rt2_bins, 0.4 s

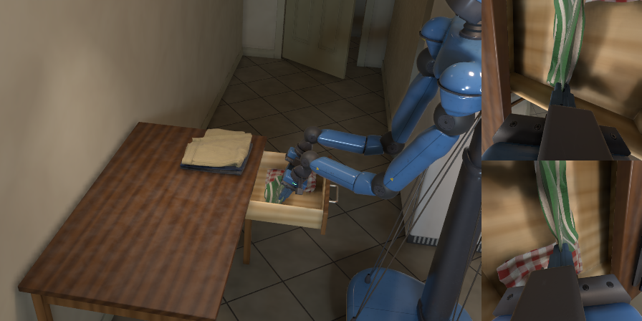R 572 -225 769, 42 8 -91, 91 -1 42, 4. L 573 -65 768, 42 -9 -90, -91 1 -42, 4. Base. Camera 495 1669 2041, 12 -83 -54, -99 -16 3

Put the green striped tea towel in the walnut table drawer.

0 121 128 123 128 128 128 255 122 128 123 128 128 128 255 128 128 128
